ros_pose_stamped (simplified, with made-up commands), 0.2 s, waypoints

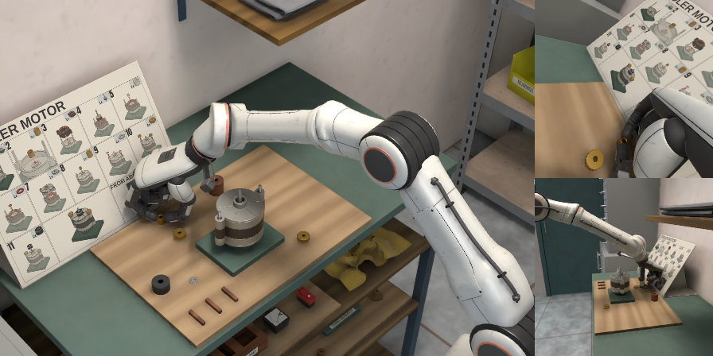R 816 42 15, 2 1 -100, 87 50 2, 0, tips 24 50 154, 26 83 156, 9 61 96, -14 57 86, -30 57 78. Camera -165 944 1325, 46 -59 -67, -78 -63 2
pose: {position: {x: 0.8161, y: 0.0416, z: 0.0155}, orientation: {x: 0.501, y: 0.865, z: 0.010, w: 0.007}}
gripper: {position: 0.0004}
thumb: {thumb_x: 0.0244, thumb_y: 0.0502, thumb_z: 0.1543}
index: {index_x: 0.0260, index_y: 0.0827, index_z: 0.1563}
middle: {middle_x: 0.0090, middle_y: 0.0611, middle_z: 0.0957}
ring: {ring_x: -0.0137, ring_y: 0.0574, ring_z: 0.0861}
little: {little_x: -0.0299, little_y: 0.0572, little_z: 0.0777}

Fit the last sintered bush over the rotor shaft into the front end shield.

pose: {position: {x: 0.8161, y: 0.0421, z: 0.0164}, orientation: {x: 0.501, y: 0.865, z: 0.010, w: 0.007}}
gripper: {position: 0.0000}
thumb: {thumb_x: 0.0251, thumb_y: 0.0543, thumb_z: 0.1529}
index: {index_x: 0.0270, index_y: 0.0777, index_z: 0.1542}
middle: {middle_x: 0.0091, middle_y: 0.0611, middle_z: 0.0917}
ring: {ring_x: -0.0147, ring_y: 0.0584, ring_z: 0.0821}
little: {little_x: -0.0297, little_y: 0.0580, little_z: 0.0754}
